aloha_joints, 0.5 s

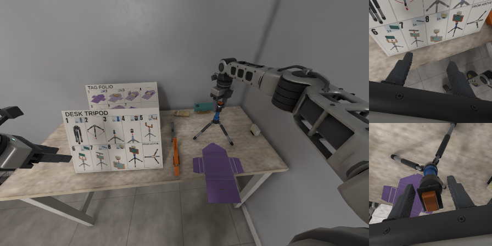R joints 88 29 -95 37 94 -85 -13, 608 -329 968, 0 0 -100, 36 -93 0, 56. L joints 16 55 1 118 -108 90 -10, 433 305 1012, 40 -32 -86, -62 -78 0, 60. Torso joints 457. Base. Head -14 41. Camera 122 -20 1338, 73 -18 -66, -24 -97 0
[0.275, 0.963, 0.010, 2.063, -1.885, 1.577, -0.183, 0.54, 1.536, 0.501, -1.656, 0.639, 1.632, -1.485, -0.233, 0.51, 0.457, 0.000, 0.000, 0.000, -0.244, 0.720]

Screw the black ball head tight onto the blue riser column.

[0.275, 0.963, 0.010, 2.062, -1.885, 1.576, -0.183, 0.54, 1.536, 0.498, -1.655, 0.636, 1.632, -1.486, -0.232, 0.28, 0.457, 0.000, 0.000, 0.000, -0.244, 0.720]
